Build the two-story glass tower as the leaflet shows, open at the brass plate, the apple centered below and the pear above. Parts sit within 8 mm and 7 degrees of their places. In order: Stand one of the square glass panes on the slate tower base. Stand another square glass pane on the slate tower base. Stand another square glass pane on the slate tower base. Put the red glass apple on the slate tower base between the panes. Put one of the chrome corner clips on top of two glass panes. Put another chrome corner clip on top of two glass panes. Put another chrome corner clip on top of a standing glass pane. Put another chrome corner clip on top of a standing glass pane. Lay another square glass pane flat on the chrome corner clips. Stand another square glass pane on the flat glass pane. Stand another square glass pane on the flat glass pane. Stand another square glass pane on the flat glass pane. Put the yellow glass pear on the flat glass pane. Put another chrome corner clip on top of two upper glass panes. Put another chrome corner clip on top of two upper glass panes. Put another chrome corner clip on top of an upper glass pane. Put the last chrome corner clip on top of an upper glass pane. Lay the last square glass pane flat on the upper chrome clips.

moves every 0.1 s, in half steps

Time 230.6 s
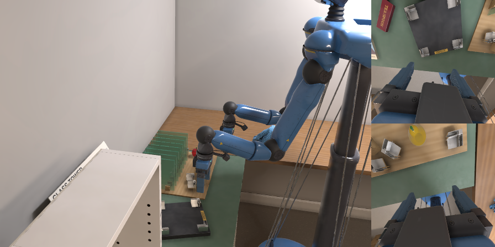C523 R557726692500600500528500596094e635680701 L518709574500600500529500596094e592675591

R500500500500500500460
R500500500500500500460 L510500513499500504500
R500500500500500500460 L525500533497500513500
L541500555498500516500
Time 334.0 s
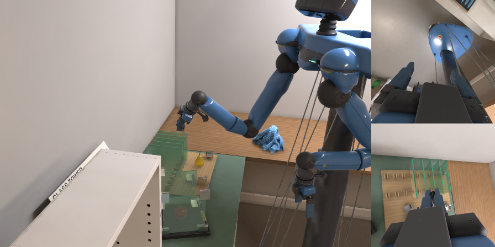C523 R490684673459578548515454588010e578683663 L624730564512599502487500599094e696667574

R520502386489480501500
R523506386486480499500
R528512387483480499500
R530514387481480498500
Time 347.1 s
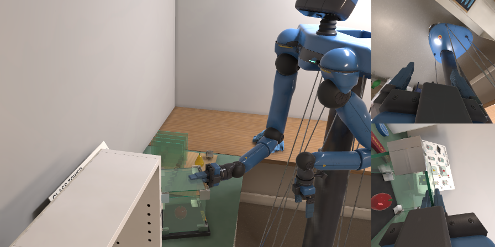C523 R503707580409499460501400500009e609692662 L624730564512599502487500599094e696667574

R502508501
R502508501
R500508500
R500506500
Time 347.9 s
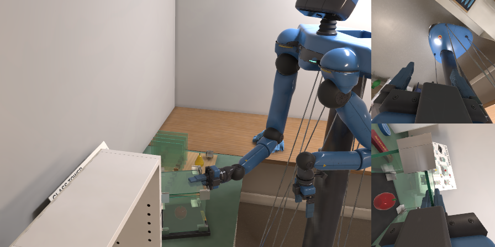C523 R503710580409499460501400500009e609691661 L624730564512599502487500599094e696666574

R502500501500500500518
hold
R499496502500500503500
hold
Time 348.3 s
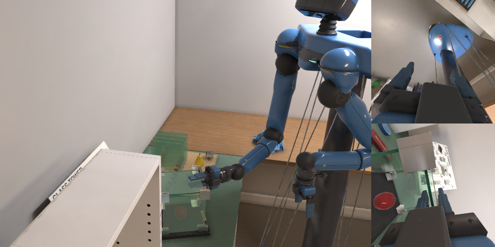C523 R503709580409499460501400500027e609691661 L624730564512599502487500599094e696667574

hold
hold
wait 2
R524500511
R551500522
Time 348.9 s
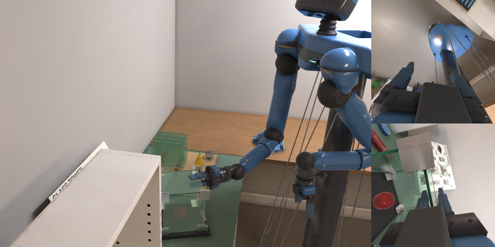C523 R503709580409498460502400500027e610692663 L624730564512599502487500599094e696667574

R566500529
R568494530
R548480523495504503500
R520460513489506504500
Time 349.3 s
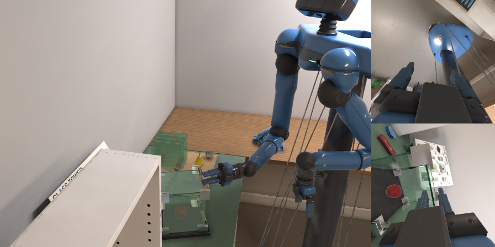C523 R518708587408497461502400501027e619693672 L624730564512599502487500599094e696667574

R495432506485512506500
R481410505478518508500
R475396513471520508500
R473392525466524504500
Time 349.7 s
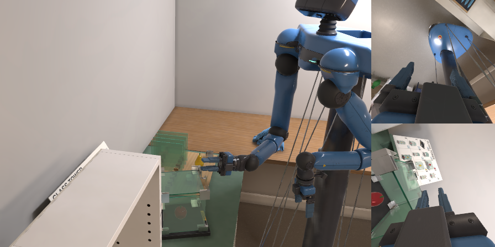C523 R515689589405487473508402517027e617692670 L623730563512599502487500599094e696667574

R469398542463528499500
R466408557458530492500
R459428572453532486500
R455452584451532482500
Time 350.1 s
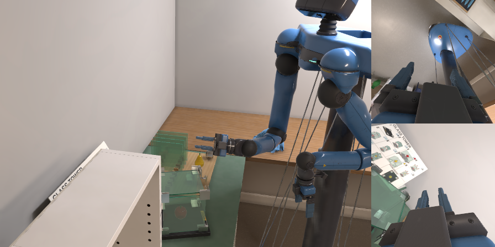C523 R508669601401488500510411545027e613692664 L624730564512599502487500599094e696667574

R452478594450532476500
R449502597449530471500
R451524599451528469500
R454540598453528469500
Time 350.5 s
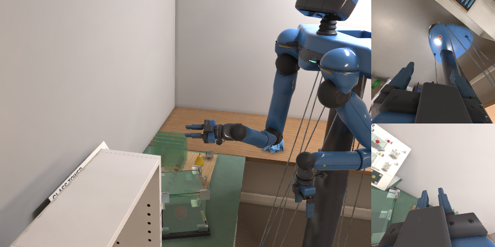C523 R497669623403513522508433574027e607691661 L624730564512599502487500599094e696666574

R457554594456526468500
R461560589459524471500
R467564588461522472500
R469566588462520470500
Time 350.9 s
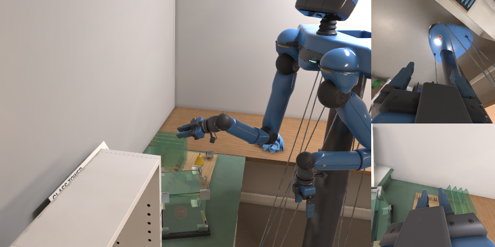C523 R489682643415542530511458590027e601690662 L624730564512599502487500599094e696666574

R475568587464520472500
R478568587465520473500
R481566586468518473500
R482564588468516473500
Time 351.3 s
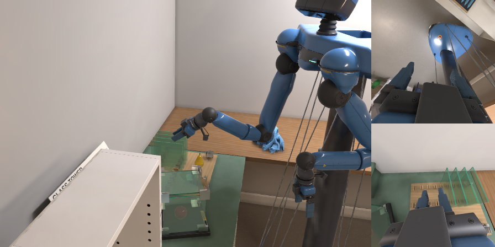C523 R483697663431567527519481596027e595689666 L624730564512599502487500599094e696666575

R483560586469510471500
R480550584472506471500
R483536570479502476500
R489524550485500483500
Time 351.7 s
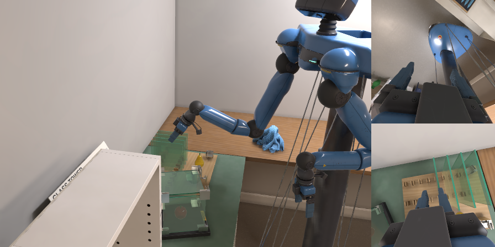C523 R480709681447584514522498598027e586686672 L624730564512599502487500599094e696666575

R496512525492500491500
R498502506
hold
R501498498
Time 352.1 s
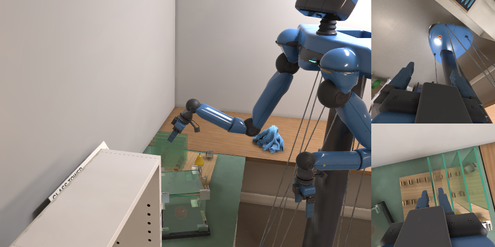C523 R479710684451586510522500598027e583685674 L624730564512599502487500599094e696666574

R500502500
R490518503
R482532504501498498500
R478536506
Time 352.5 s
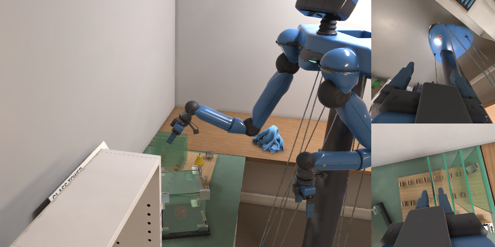C523 R477714684451587511521500598027e582685674 L624730564512599502487500599094e696667574

R479536504
R480538502
R482536504
R481532505
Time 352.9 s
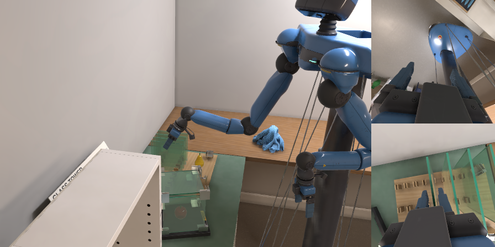C523 R472723685451587511521500598027e580684674 L624730564512599502487500599094e696667574

R483526505
R492516501
hold
hold
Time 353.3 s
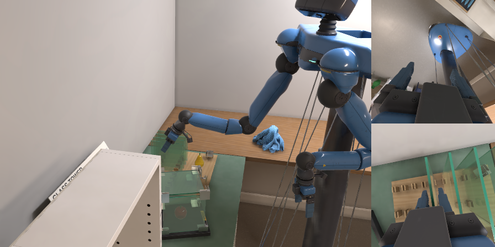C523 R470727686451587511521500598027e578683674 L624730564512599502487500599094e696666574

hold
R502498501500500500473
hold
hold
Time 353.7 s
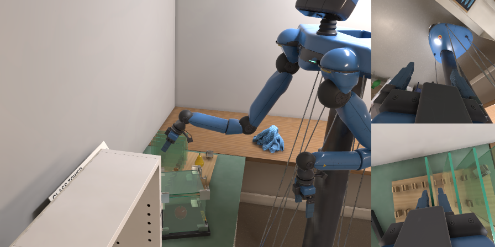C523 R470726686451587511521500598019e578683674 L624730564512599502487500599094e696667574

hold
hold
hold
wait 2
R500474500
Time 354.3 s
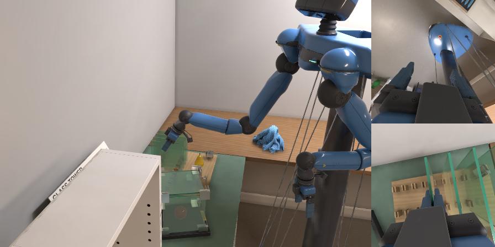C523 R470726686452587511521500598009e578683674 L624730564512599502487500599094e696667574

R498446499
R495430491
R496428476499498502500
R491438450495494503500
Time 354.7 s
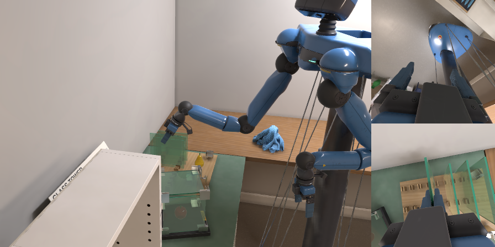C523 R469712682451587509520501598009e576682674 L623730564512599502487500599094e696667574

R485448425492492504500
R483452408492490501500
R485448399492488501500
R489444397493488502500
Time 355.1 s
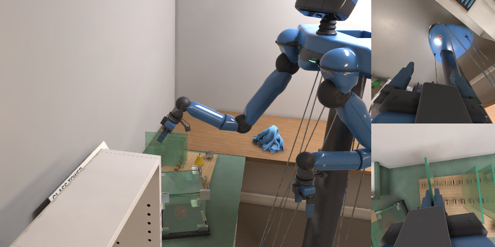C523 R465701662450586500512507599009e570679669 L623730564512599502487500599094e696667574

R495442399496488502500
R498438402500488503500
R500436403503488502500
R504434404506490502500
